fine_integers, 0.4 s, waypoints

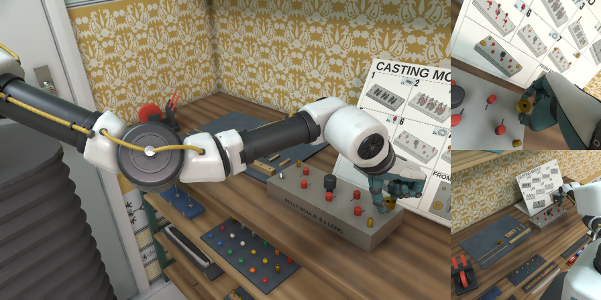R 501 -690 65, 5 -1 -100, 93 -37 5, 11, tips 10 29 124, 19 67 126, 6 44 72, -10 40 65, -21 40 59. Base. Camera -100 -854 522, 63 61 -48, 65 -75 -10
50060,-68999,6548,25638,17430,542,1139,982,2886,12394,1865,6676,12581,626,4373,7214,-959,4002,6497,-2146,3966,5851,0,0,0

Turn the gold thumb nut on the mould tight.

50013,-69022,6571,25645,17415,535,1903,1475,2280,12402,1448,7246,12582,628,4373,7225,-960,4004,6573,-2131,3967,5861,62,-16,-1
